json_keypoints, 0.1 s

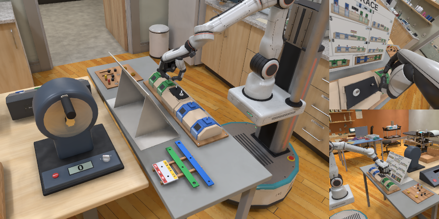R 564 -96 114, 3 -1 -100, 71 -71 3, 2, tips 24 50 154, 26 83 156, 9 63 92, -14 61 82, -31 59 74. Base. Camera 1107 1013 825, -34 -73 -59, -91 41 2
{"arm": {"points": [561.1, -94.2, 234.4, 556.6, -88.1, 114.1, 572.0, -103.6, 114.7], "thumb": [24.5, 50.0, 154.3], "index": [25.6, 83.3, 156.0], "middle": [9.1, 62.9, 92.0], "ring": [-14.1, 60.5, 81.6], "little": [-30.7, 58.7, 74.3]}, "base": [0.0, 0.0, 0.000]}

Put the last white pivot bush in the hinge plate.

{"arm": {"points": [555.8, -70.2, 238.0, 551.2, -62.9, 117.8, 565.9, -76.6, 118.1], "thumb": [25.1, 52.1, 153.5], "index": [26.1, 80.4, 154.8], "middle": [9.0, 62.5, 92.5], "ring": [-14.2, 60.9, 81.3], "little": [-30.3, 58.6, 74.3]}, "base": [0.1, 0.0, 0.000]}
